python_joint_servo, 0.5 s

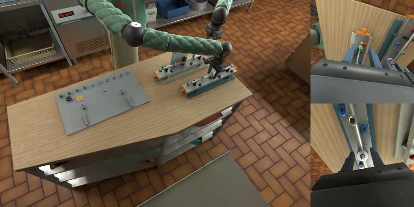R joints 93 -15 -101 62 98 -80 -22, 744 412 87, 0 0 -100, -99 -15 0, 46. L joints 113 86 -111 129 92 -90 -39, 544 476 166, 0 0 -100, 99 15 0, 40. Torso joints 630. Base. Camera 1357 -246 938, -50 22 -84, 33 94 5
right.servo_j([1.627, -0.266, -1.771, 1.082, 1.717, -1.402, -0.393])
right.gripper.move(0.046)
left.servo_j([1.980, 1.502, -1.945, 2.252, 1.602, -1.576, -0.672])
left.gripper.move(0.040)
torso.move(0.630)
base.move(0.000, 0.000, 0.000)

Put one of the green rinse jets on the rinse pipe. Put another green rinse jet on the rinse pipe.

right.servo_j([1.660, -0.235, -1.746, 1.132, 1.725, -1.421, -0.375])
right.gripper.move(0.040)
left.servo_j([1.980, 1.502, -1.945, 2.253, 1.601, -1.576, -0.671])
